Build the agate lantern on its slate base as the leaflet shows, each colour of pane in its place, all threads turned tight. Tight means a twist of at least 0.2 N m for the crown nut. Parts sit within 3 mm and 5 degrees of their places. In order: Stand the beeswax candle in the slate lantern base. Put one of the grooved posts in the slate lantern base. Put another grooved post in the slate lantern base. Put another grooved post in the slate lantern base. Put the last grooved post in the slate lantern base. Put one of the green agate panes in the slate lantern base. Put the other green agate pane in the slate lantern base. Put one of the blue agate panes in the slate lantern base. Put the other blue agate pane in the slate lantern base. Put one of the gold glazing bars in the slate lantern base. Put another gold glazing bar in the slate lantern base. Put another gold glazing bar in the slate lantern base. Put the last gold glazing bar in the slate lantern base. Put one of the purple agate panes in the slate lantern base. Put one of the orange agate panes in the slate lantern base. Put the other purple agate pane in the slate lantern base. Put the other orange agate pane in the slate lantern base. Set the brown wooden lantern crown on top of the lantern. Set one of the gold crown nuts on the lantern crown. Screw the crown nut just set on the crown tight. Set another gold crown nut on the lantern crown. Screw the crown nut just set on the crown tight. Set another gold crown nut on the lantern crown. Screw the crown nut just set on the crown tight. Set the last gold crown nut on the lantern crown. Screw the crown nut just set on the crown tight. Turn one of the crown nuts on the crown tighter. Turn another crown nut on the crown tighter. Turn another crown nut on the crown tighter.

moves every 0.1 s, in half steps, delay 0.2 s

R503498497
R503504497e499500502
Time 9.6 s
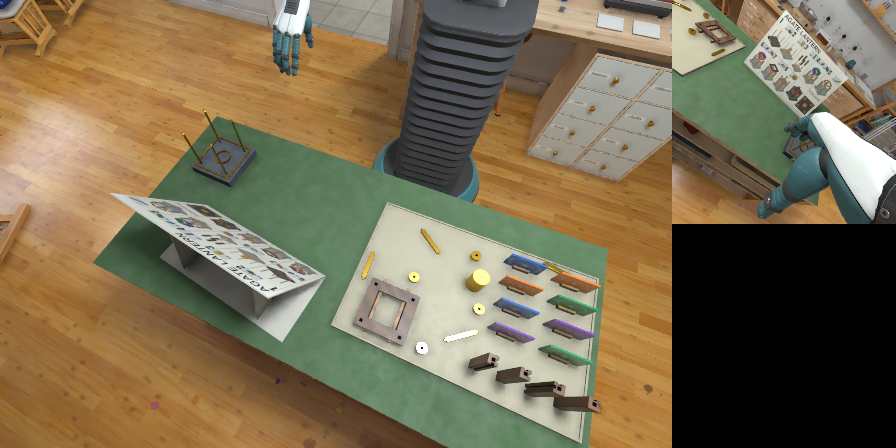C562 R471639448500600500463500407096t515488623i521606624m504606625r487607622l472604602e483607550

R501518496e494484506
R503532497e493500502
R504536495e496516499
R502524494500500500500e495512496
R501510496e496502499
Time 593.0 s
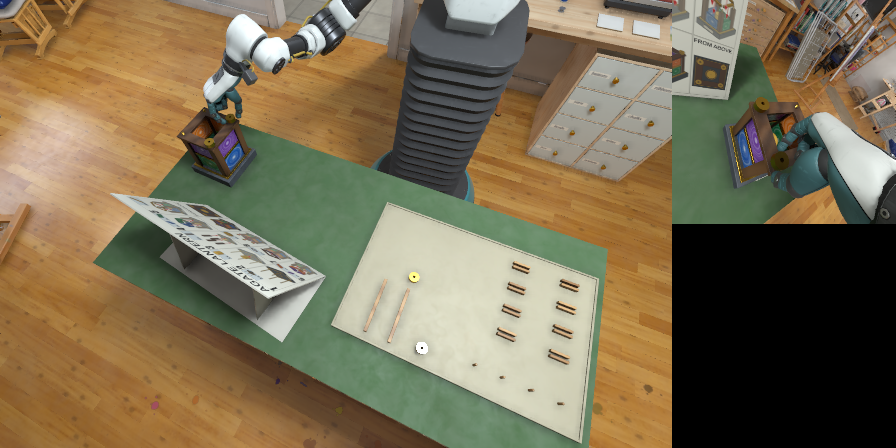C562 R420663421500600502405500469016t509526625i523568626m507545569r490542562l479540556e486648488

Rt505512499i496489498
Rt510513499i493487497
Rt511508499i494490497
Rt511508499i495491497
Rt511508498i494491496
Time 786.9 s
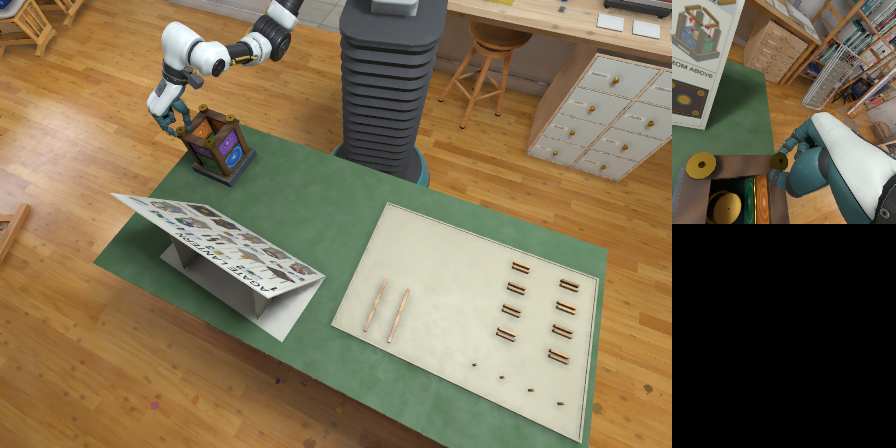C562 R387663410499600498416498445013t515526625i515563626m507545570r490541562l479540556e445650487

Rt488503500i512498500
Rt485507500i513494500
Rt490508500i509492500
Rt499509500i502491499
Rt507512499i495488497
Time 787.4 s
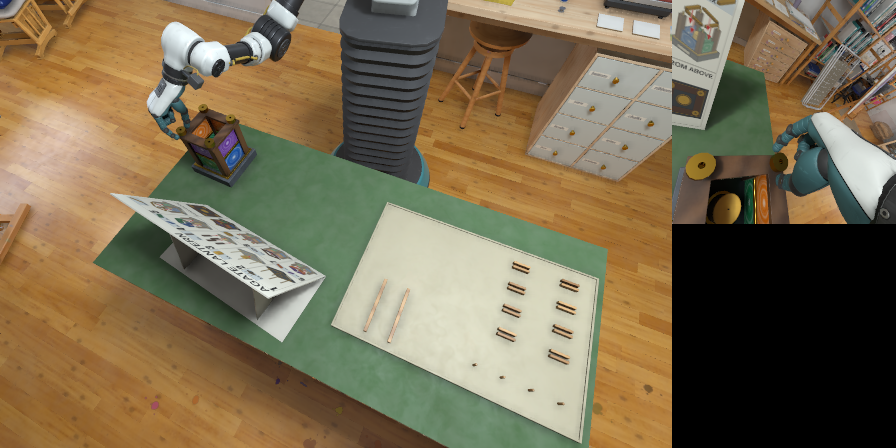C562 R387663410499600499416498445012t502527625i529562626m507545570r490541562l479540556e445650486

Rt510513498i493487496
Rt511508499i494490497
Ri494491497
Rt511507499i494491496
Rt511508498i493491496
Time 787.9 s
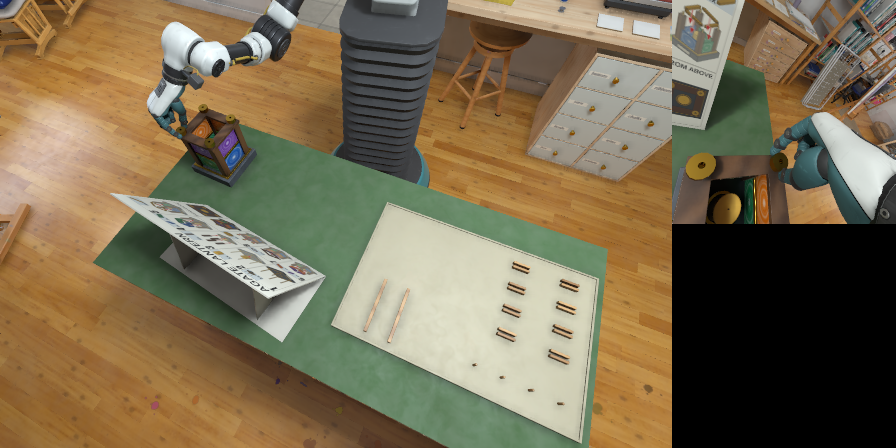C562 R387663410499600498416498445003t503533625i528556626m507545570r490541562l479540556e445650486

Rt512509497
Rt512510497i494490496
Rt512511496i495489495
Ri495488495
Rt509513496
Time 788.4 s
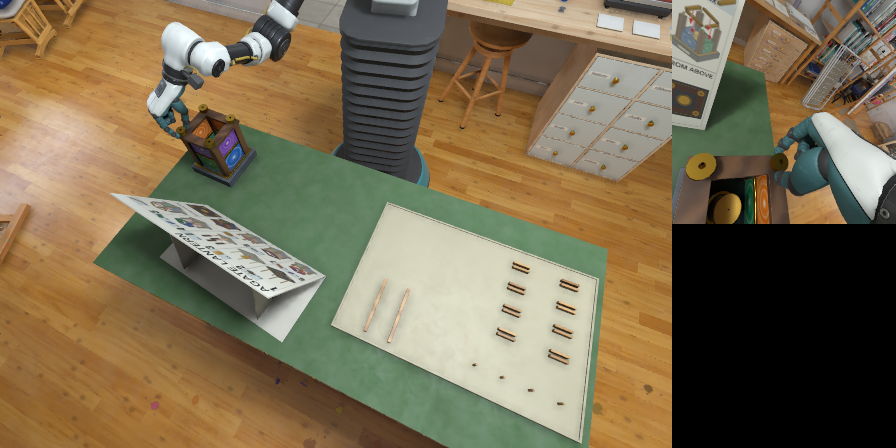C562 R387663410499600498416498445009t509528625i522560627m507545570r490541562l479540556e445650486

Rt503499500i497501500
Rt501497500i499504500
Rt500496500i500505500
Rt496498500i504503500
Rt490501500i510500500
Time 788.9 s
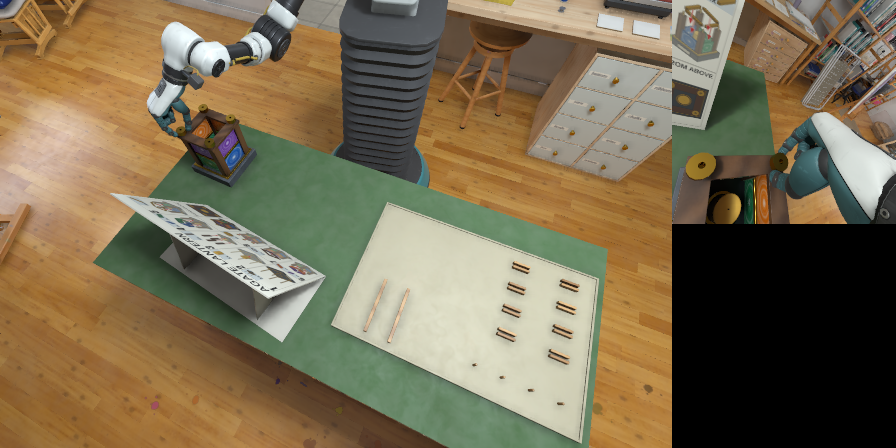C562 R387663410499600498416498445014t515525624i515563626m507545570r490541562l479540556e445650486

Rt486505500i514495500
Rt487507500i512493500
Rt495508500i505492499
Rt504511500i497489498
Rt510513498i493487496
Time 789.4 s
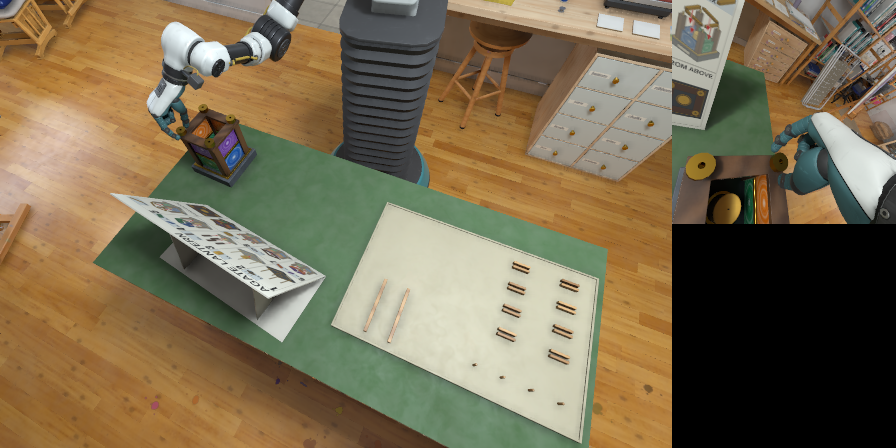C562 R387663410499600499416498445010t500528625i531560626m507545570r490541562l479540556e445650486

Rt511508499i493490497
Rt511507499
hold
Rt511508498i494491496
Rt512509498
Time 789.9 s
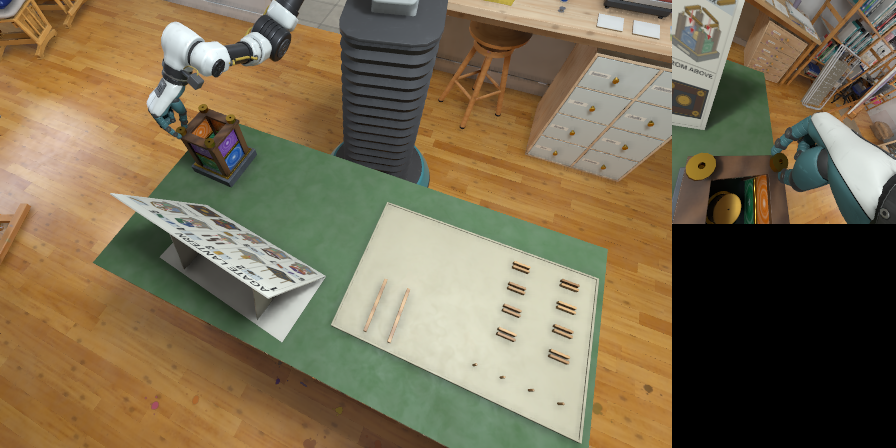C562 R387663410499600498416498445004t503532625i527557626m507545570r490541562l479540556e445650486

Rt512509497i493490495
Rt512511497
Ri495489496
Rt510513496i497488496
Rt504500500i496501500
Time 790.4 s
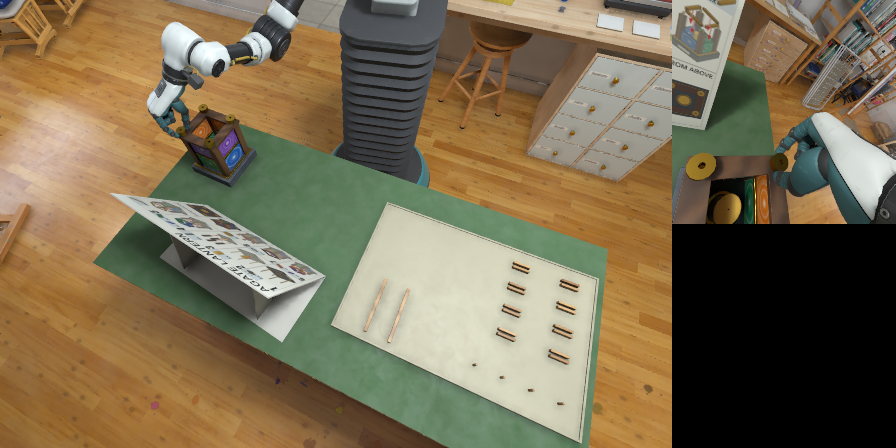C562 R387663410499600498416498445010t510527625i520560626m507545570r490541562l479540556e445650486

Rt502497500i498503500
Rt501496500i500505500
Rt498497499i502503499
Rt493499500i508501500
Rt487504500i512497500
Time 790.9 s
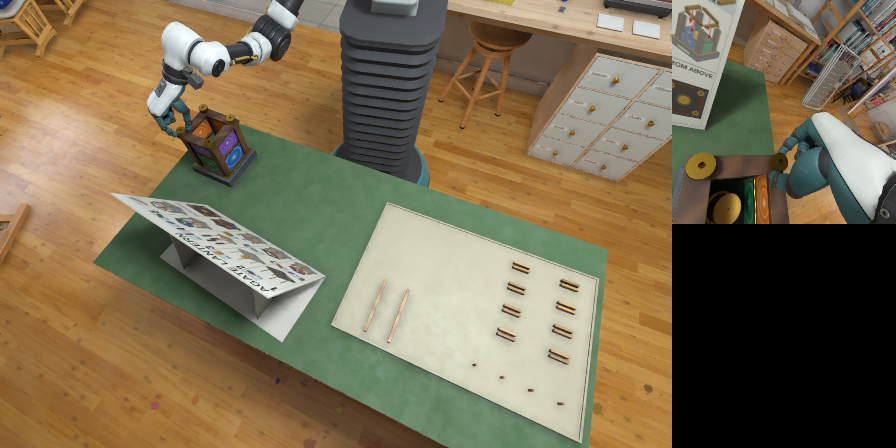C562 R387663410499600499416498445016t515524625i516564626m507545570r490541562l479540556e445650486

Rt486507500i513493500
Rt491508500i508492500
Rt500510500i500491499
Rt508512499i494488497
Rt511512498i493487496
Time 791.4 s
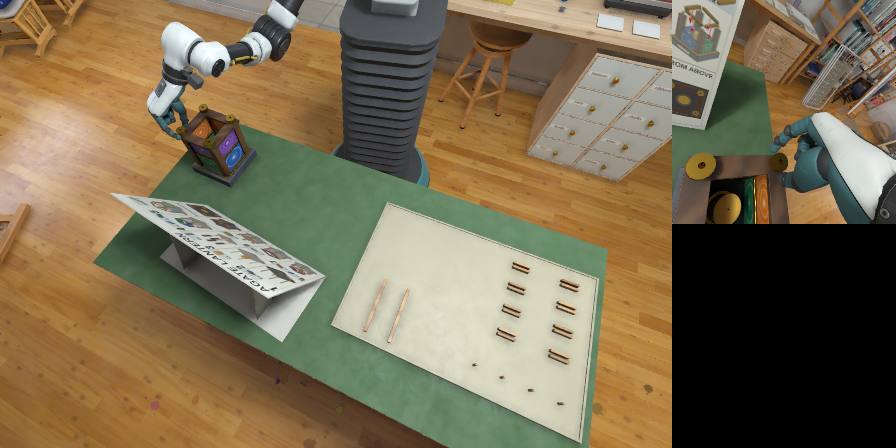C562 R387663410499600499416498445007t499529625i531558626m507545570r490541562l479540556e445650486

Rt511507499i494490497
hold
Rt511507499i494491496
Rt512508498i494491495
Rt512509497i493491495
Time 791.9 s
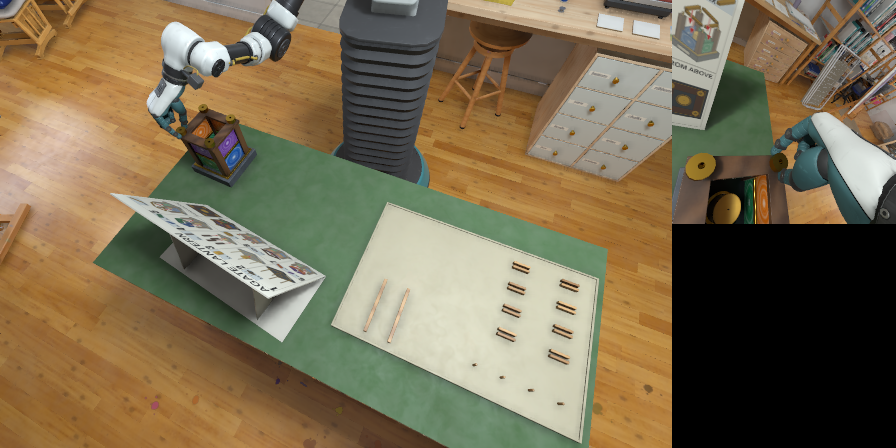C562 R387663410499600498416498445004t503532625i527557627m507545570r490541562l479540556e445650486

Rt512510497
Rt512511497i495489496
Ri496488496
Rt509513496
Rt503499500i498502500
